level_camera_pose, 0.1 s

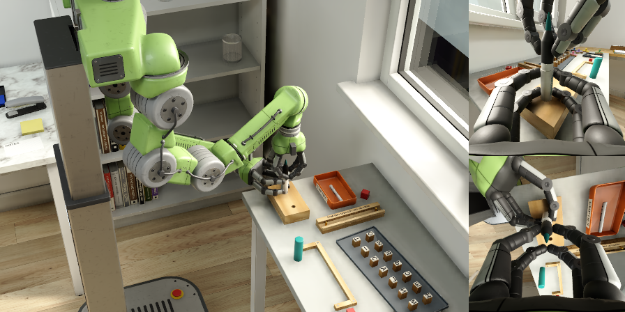R 147 1256 1533, 0 100 0, 98 0 21, 16, tips 18 -16 145, 18 16 146, -18 7 143, -18 -7 143. L 140 1315 1553, 81 0 -58, -58 0 -81, 12, tips 19 14 145, 18 -14 146, -18 -14 146, -18 14 146. Base. Camera 1382, 0 61 79, 100 1 0
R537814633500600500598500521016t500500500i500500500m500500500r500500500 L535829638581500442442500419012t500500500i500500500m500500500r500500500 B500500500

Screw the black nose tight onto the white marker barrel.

Rt500498500i500502500m500503500r500497499 L535829638581500442442500419000t500471483i499542472m499541473r499459472
